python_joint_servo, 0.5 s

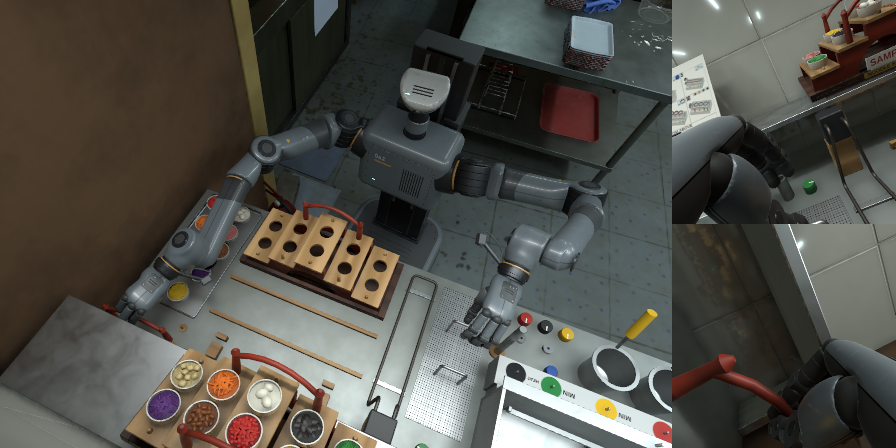R joints 93 51 -100 47 41 -23 52, 895 -360 891, 58 -39 -72, 81 19 55, 0, tips 17 39 123, 24 51 125, 6 52 124, -13 41 61. L joints 130 118 -105 109 -88 50 -145, 551 346 980, 44 -19 -88, -89 -21 -41, 36, tips 17 -20 124, 26 -73 125, 6 -73 125, -15 -73 121. Torso joints 348. Base. Camera 980 220 1869, -49 -25 -84, -49 87 3
right.servo_j([1.618, 0.887, -1.741, 0.827, 0.710, -0.406, 0.902])
right.gripper.move(0.000)
right.move_thumb(0.017, 0.039, 0.123)
right.move_index(0.024, 0.051, 0.125)
right.move_middle(0.006, 0.052, 0.124)
right.move_ring(-0.013, 0.041, 0.061)
left.servo_j([2.262, 2.056, -1.832, 1.895, -1.530, 0.877, -2.533])
left.gripper.move(0.036)
left.move_thumb(0.017, -0.020, 0.124)
left.move_index(0.026, -0.073, 0.125)
left.move_middle(0.006, -0.073, 0.125)
left.move_ring(-0.015, -0.073, 0.121)
torso.move(0.348)
base.move(0.000, 0.000, 0.000)

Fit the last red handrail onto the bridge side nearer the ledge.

right.servo_j([1.627, 0.957, -1.745, 0.927, 0.587, -0.421, 1.027])
right.move_thumb(0.018, 0.044, 0.122)
right.move_index(0.024, 0.047, 0.124)
right.move_middle(0.006, 0.051, 0.124)
right.move_ring(-0.013, 0.041, 0.062)
left.servo_j([2.262, 2.055, -1.832, 1.893, -1.530, 0.877, -2.533])
left.move_index(0.026, -0.074, 0.125)
